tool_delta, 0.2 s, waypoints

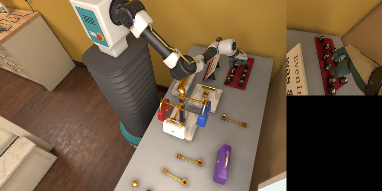R 423 849 792, 0 100 0, 95 0 32, 27, tips 15 26 124, 24 68 125, 6 68 125, -10 40 66, -21 39 60. Base. Camera 930, -15 79 59, 98 19 0

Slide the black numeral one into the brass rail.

R497498504500500499501t500500500i500500500m500500500l500500500 B500500500
